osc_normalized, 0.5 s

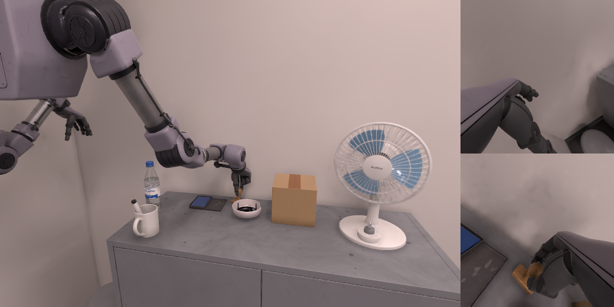R 579 -392 63, 0 0 -100, 100 1 0, 23, tips 15 26 124, 22 64 126, 5 64 125, -11 40 63, -27 38 56. L 450 300 317, 0 0 -100, -100 0 0, 96, tips 15 12 123, 26 -105 124, 5 -106 125, -16 -106 122, -40 -102 103. Base. Camera -470 -644 516, 93 25 -25, 26 -97 -2

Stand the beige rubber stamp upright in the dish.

[-0.001, 0.000, 0.079, 0.000, 0.000, -0.014, 0.84, -0.006, -0.001, -0.001, 0.000, 0.000, 0.000, 0.000, 0.000, 0.000, -0.001, 0.006, -0.022, 0.000, 0.006, -0.015, 0.000, 0.000, 0.000, 0.000, 0.000, 0.000, -1.00, 0.000, 0.000, 0.000, 0.000, 0.000, 0.000, 0.000, 0.000, 0.000, 0.000, 0.000, 0.000, 0.000, 0.000, 0.000, 0.000, 0.000, 0.000]
